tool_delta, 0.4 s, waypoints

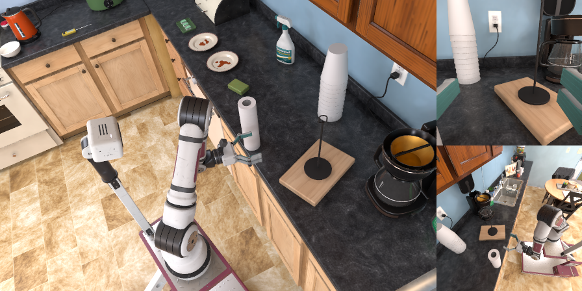R -21 1087 875, 97 0 24, 24 0 -97, 115. Camera 1282, -12 77 63, 99 16 0

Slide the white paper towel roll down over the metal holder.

R472407421518500500500
